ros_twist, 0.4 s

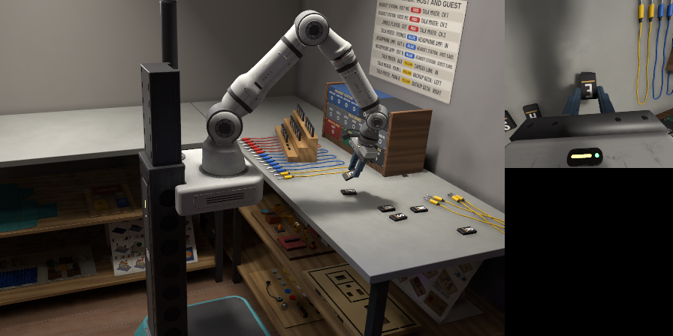R 518 -88 97, -10 29 -95, 9 96 28, 31. Base. Camera -491 -1542 796, 36 85 -38, 92 -38 3

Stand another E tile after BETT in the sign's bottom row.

twist: {linear: {x: -0.025, y: 0.268, z: 0.042}, angular: {x: -0.06, y: -0.46, z: -0.18}}
gripper: {position: 0.022}
cmd_vel: {linear: {x: 0.000, y: 0.000}, angular: {z: 0.000}}
